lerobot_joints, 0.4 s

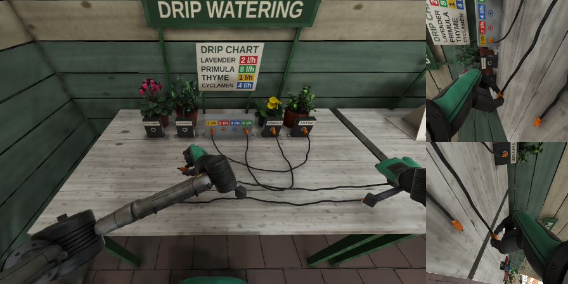R joints 30 103 -62 118 13 -51 51, 381 -576 100, -1 -71 -70, 100 0 -2, 2, tips 15 36 124, 16 60 125, 7 44 66, -10 42 59, -22 41 53. L joints 39 17 -65 112 -17 -114 23, 434 85 106, 13 70 -70, -98 21 3, 2, tips 15 -34 124, 16 -58 126, 7 -45 65, -10 -42 58, -22 -41 53. Torso joints 318. Base. Head 0 40. Camera 109 -1 539, 72 0 -69, -1 -100 0
{"right_j1.pos": 29.8, "right_j2.pos": 103.1, "right_j3.pos": -61.8, "right_j4.pos": 118.0, "right_j5.pos": 12.8, "right_j6.pos": -51.3, "right_j7.pos": 50.7, "right_grip.pos": 2, "right_thumb_x.pos": 15.3, "right_thumb_y.pos": 35.6, "right_thumb_z.pos": 124.0, "right_index_x.pos": 15.7, "right_index_y.pos": 60.0, "right_index_z.pos": 124.9, "right_middle_x.pos": 6.6, "right_middle_y.pos": 44.4, "right_middle_z.pos": 65.9, "right_ring_x.pos": -10.0, "right_ring_y.pos": 41.8, "right_ring_z.pos": 58.6, "right_little_x.pos": -21.7, "right_little_y.pos": 41.0, "right_little_z.pos": 53.0, "left_j1.pos": 39.1, "left_j2.pos": 17.3, "left_j3.pos": -65.3, "left_j4.pos": 111.7, "left_j5.pos": -17.2, "left_j6.pos": -113.8, "left_j7.pos": 23.1, "left_grip.pos": 2, "left_thumb_x.pos": 15.3, "left_thumb_y.pos": -33.9, "left_thumb_z.pos": 124.1, "left_index_x.pos": 15.8, "left_index_y.pos": -57.8, "left_index_z.pos": 125.8, "left_middle_x.pos": 6.5, "left_middle_y.pos": -44.5, "left_middle_z.pos": 64.9, "left_ring_x.pos": -9.7, "left_ring_y.pos": -42.4, "left_ring_z.pos": 57.7, "left_little_x.pos": -21.9, "left_little_y.pos": -41.3, "left_little_z.pos": 52.6, "t1.pos": 318.4, "forward.pos": 0.0, "left.pos": 0.0, "turn_left.pos": 0.0, "pan.pos": -0.3, "tilt.pos": 40.5}

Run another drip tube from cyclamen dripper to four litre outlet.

{"right_j1.pos": 29.8, "right_j2.pos": 107.5, "right_j3.pos": -60.7, "right_j4.pos": 134.0, "right_j5.pos": 12.1, "right_j6.pos": -57.8, "right_j7.pos": 48.4, "right_grip.pos": 0, "right_thumb_x.pos": 16.1, "right_thumb_y.pos": 45.3, "right_thumb_z.pos": 120.7, "right_index_x.pos": 16.8, "right_index_y.pos": 51.5, "right_index_z.pos": 122.0, "right_middle_x.pos": 6.6, "right_middle_y.pos": 44.8, "right_middle_z.pos": 63.8, "right_ring_x.pos": -10.1, "right_ring_y.pos": 42.8, "right_ring_z.pos": 56.6, "right_little_x.pos": -21.8, "right_little_y.pos": 41.9, "right_little_z.pos": 51.4, "left_j1.pos": 26.8, "left_j2.pos": 31.3, "left_j3.pos": -56.0, "left_j4.pos": 132.7, "left_j5.pos": -18.0, "left_j6.pos": -112.0, "left_j7.pos": 11.3, "left_grip.pos": 0, "left_thumb_x.pos": 16.3, "left_thumb_y.pos": -45.7, "left_thumb_z.pos": 121.1, "left_index_x.pos": 17.9, "left_index_y.pos": -46.3, "left_index_z.pos": 121.7, "left_middle_x.pos": 6.5, "left_middle_y.pos": -44.9, "left_middle_z.pos": 63.9, "left_ring_x.pos": -10.2, "left_ring_y.pos": -43.1, "left_ring_z.pos": 56.5, "left_little_x.pos": -21.7, "left_little_y.pos": -41.7, "left_little_z.pos": 52.1, "t1.pos": 318.6, "forward.pos": 0.0, "left.pos": 0.2, "turn_left.pos": 0.0, "pan.pos": -0.3, "tilt.pos": 40.4}
